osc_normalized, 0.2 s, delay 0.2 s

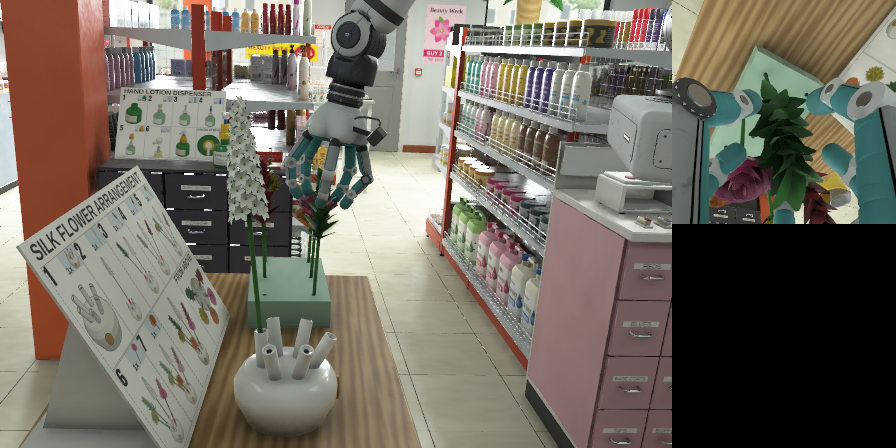R 596 39 231, 16 11 -98, 99 -1 16, 65, tips 0 -40 146, 38 -12 147, 24 33 147, -23 33 146, -38 -13 147. Base. Camera 279 984 467, 28 -92 -28, -95 -31 4

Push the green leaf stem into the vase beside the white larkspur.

[-0.002, 0.000, -0.001, 0.000, 0.000, 0.000, 0.37, 0.000, 0.020, 0.000, -0.031, 0.010, 0.000, -0.014, -0.019, 0.000, 0.014, -0.019, 0.000, 0.025, 0.007, 0.000, 0.000, 0.000, 0.000]
